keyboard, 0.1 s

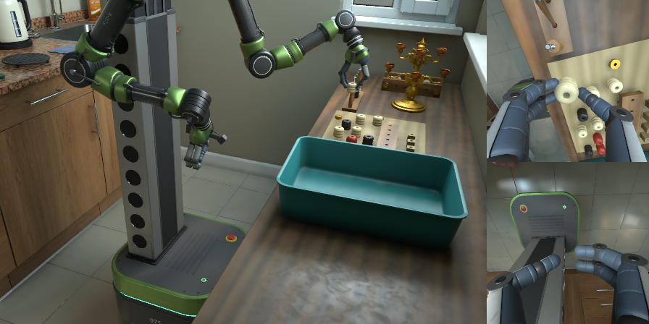R -126 634 1190, -12 99 3, -29 -1 -96, 19, tips 0 -19 130, 12 18 131, -12 17 130. L 433 487 1597, 0 100 0, 77 0 -63, 26, tips 0 22 145, 12 -22 147, -12 -22 146. Base. Camera 1376, 1 46 89, 100 -3 0

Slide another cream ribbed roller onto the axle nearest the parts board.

L> d3 r13 w10 q4 x15
